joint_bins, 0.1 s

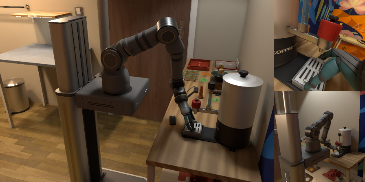R joints 0 55 27 121 81 -70 27, 431 27 45, 49 -7 -87, 0 -100 9, 79, tips 13 -11 103, 17 81 107, 4 80 107. Torso joints 578. Base. Camera 475 -962 661, -28 86 -42, 95 30 -1

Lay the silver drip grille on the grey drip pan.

129 128 127 128 128 129 128 202 128 128 128 128 128 128 128 128 128 128 128 128 128
